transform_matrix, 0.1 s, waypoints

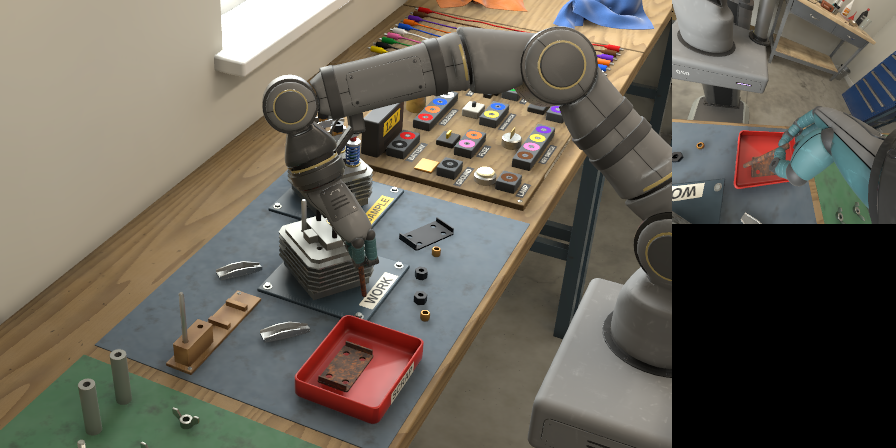R 424 153 164, 0 -31 -95, -80 57 -18, 0, tips 15 30 90, 16 45 92, 5 37 55. Base. Camera 9 1082 887, 36 -75 -55, -90 -44 2
matrix: -0.603 -0.798 -0.004 0.424 -0.758 0.574 -0.310 0.153 0.250 -0.184 -0.951 0.164; gripper: 0.000; thumb: 0.015 0.030 0.090; index: 0.016 0.045 0.092; middle: 0.005 0.037 0.055
base: 0.000 0.000 0.000

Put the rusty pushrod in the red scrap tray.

matrix: -0.192 -0.981 -0.007 0.386 -0.917 0.182 -0.354 0.165 0.349 -0.061 -0.935 0.137; thumb: 0.015 0.035 0.088; index: 0.017 0.040 0.089; middle: 0.005 0.037 0.054
